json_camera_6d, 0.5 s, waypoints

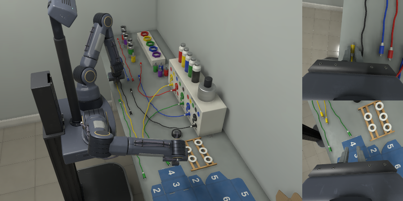R 108 283 1431, 0 37 93, 100 -1 1, 24. L -254 -135 2146, -15 38 91, 95 -20 23, 12. Base. Camera 1301, 0 -76 -65
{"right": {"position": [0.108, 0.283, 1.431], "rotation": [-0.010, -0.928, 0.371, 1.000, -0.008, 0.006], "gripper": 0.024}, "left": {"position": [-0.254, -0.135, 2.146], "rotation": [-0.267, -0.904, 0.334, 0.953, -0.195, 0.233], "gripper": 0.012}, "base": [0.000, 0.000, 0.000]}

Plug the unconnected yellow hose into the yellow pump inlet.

{"right": {"position": [0.107, 0.282, 1.431], "rotation": [-0.010, -0.928, 0.372, 1.000, -0.008, 0.006], "gripper": 0.024}, "left": {"position": [-0.235, -0.154, 2.108], "rotation": [-0.053, -0.903, 0.426, 0.992, 0.001, 0.126], "gripper": 0.000}, "base": [0.000, 0.000, 0.000]}
